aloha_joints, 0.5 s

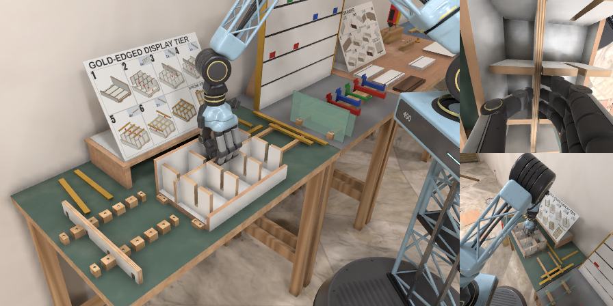R joints 43 49 31 106 -36 39 -119, 653 -198 97, -6 5 -100, -62 78 8, 5, tips 0 -15 175, 30 13 178, 0 13 178, -30 13 178. Torso joints 587. Base. Camera 794 799 768, -15 -82 -55, -99 15 3
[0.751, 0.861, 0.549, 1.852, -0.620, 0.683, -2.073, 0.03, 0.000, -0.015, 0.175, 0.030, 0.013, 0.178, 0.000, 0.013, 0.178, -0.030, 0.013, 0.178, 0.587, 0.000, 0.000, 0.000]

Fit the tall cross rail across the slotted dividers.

[0.751, 0.858, 0.550, 1.853, -0.620, 0.684, -2.074, 0.05, 0.000, -0.016, 0.175, 0.030, 0.014, 0.178, 0.000, 0.014, 0.178, -0.030, 0.014, 0.178, 0.587, 0.000, 0.000, 0.000]
